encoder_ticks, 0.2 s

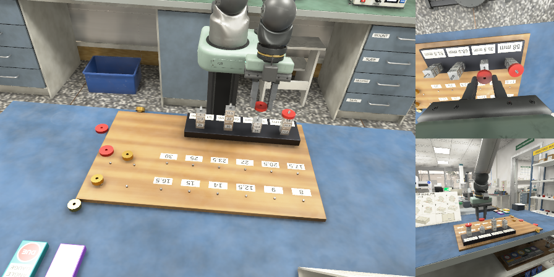R joints -28 22 -18 117 7 33 6, 505 91 129, 15 -2 -99, 0 100 -2, 33. Torso joints 504. Base. Camera 1186 -27 579, -76 -2 -65, -6 100 5
1733,2303,1845,3379,2126,2429,2118,33,504,0,0,2048

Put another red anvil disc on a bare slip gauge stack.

1740,2320,1852,3386,2135,2404,2110,0,504,0,0,2048
